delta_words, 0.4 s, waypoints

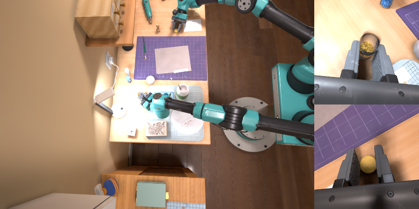R 57 1090 822, -31 61 -72, -92 1 40, 27. L -172 1092 338, -68 47 56, 63 -1 77, 23. Camera 1118, -7 97 25, 100 7 0

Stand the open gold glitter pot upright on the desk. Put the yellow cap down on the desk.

R down 1 near 1 open 14 L down 2 open 22
